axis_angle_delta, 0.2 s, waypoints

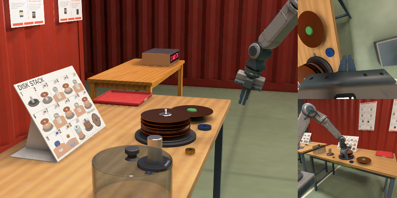R 484 -308 132, 23 -18 -96, -94 21 -27, 5. Base. Camera 667 1349 547, 12 -96 -24, -99 -12 0

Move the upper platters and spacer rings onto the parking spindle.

position: 3.7 1.3 0.3; rotation: -0.28 -0.69 -0.67 15.2; gripper: 0.7
base: 0.0 0.0 0.0
